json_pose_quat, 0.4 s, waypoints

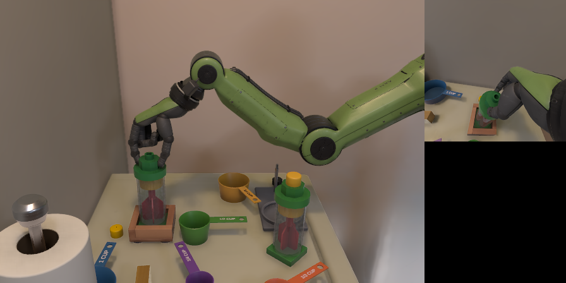R 720 -132 182, 10 26 -96, 95 -32 1, 21, tips 14 22 124, 15 73 125, 6 44 67, -10 40 59. Base. Camera 605 606 553, -2 -91 -41, -100 2 0
{"arm": {"position": [0.720, -0.132, 0.182], "rotation": [0.079, -0.805, -0.577, -0.116], "gripper": 0.021, "thumb": [0.014, 0.022, 0.124], "index": [0.015, 0.073, 0.125], "middle": [0.006, 0.044, 0.067], "ring": [-0.010, 0.040, 0.059]}, "base": [0.000, 0.000, 0.000]}

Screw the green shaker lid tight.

{"arm": {"position": [0.716, -0.134, 0.180], "rotation": [0.154, -0.846, -0.359, -0.363], "gripper": 0.007, "thumb": [0.017, 0.041, 0.120], "index": [0.017, 0.054, 0.121], "middle": [0.006, 0.044, 0.064], "ring": [-0.010, 0.041, 0.056]}, "base": [0.000, 0.000, 0.001]}
